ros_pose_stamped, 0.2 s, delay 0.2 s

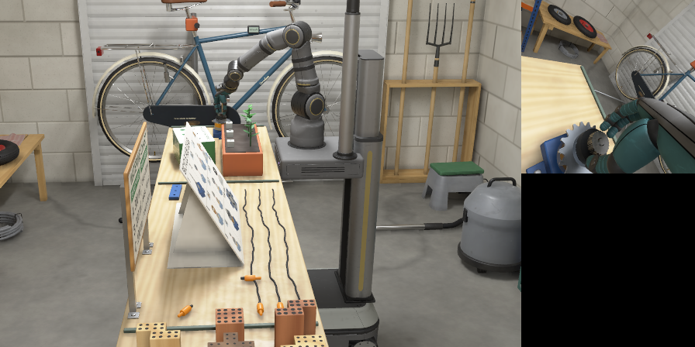R 388 -244 104, 0 0 -100, 47 -88 -1, 34, tips 13 16 104, 20 62 105, 5 63 105. Base. Camera 383 2316 766, -6 -94 -34, -100 6 0
pose: {position: {x: 0.3881, y: -0.2441, z: 0.1045}, orientation: {x: -0.971, y: -0.240, z: 0.002, w: 0.003}}
gripper: {position: 0.0342}
thumb: {thumb_x: 0.0128, thumb_y: 0.0158, thumb_z: 0.1044}
index: {index_x: 0.0200, index_y: 0.0623, index_z: 0.1052}
middle: {middle_x: 0.0054, middle_y: 0.0628, middle_z: 0.1052}
base: {forward: 0.0000, left: 0.0000, turn_left: 0.000}

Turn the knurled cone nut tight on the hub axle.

pose: {position: {x: 0.3872, y: -0.2444, z: 0.1056}, orientation: {x: -0.886, y: -0.463, z: 0.002, w: 0.003}}
thumb: {thumb_x: 0.0122, thumb_y: 0.0155, thumb_z: 0.1044}
index: {index_x: 0.0201, index_y: 0.0622, index_z: 0.1052}
middle: {middle_x: 0.0054, middle_y: 0.0629, middle_z: 0.1052}
base: {forward: -0.0001, left: 0.0001, turn_left: 0.000}
